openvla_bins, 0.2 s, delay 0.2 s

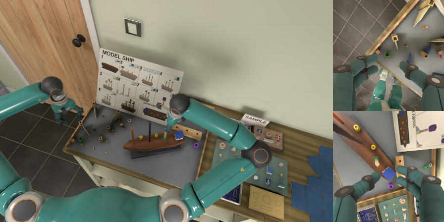R 23 51 931, -10 32 94, 43 -84 33, 29, tips 0 -24 145, 12 22 147, -12 22 146. L -440 35 964, -8 54 84, 93 -27 26, 40, tips 0 29 146, 12 -28 147, -12 -27 147. Base. Camera 1839, 8 -55 -83

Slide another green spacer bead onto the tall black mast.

150 111 147 132 123 99 58 128 128 128 128 128 128 128 128 128 128 128 128 128 128 128 81 128 128 128 128 128 128 128 128 128 128 128 128
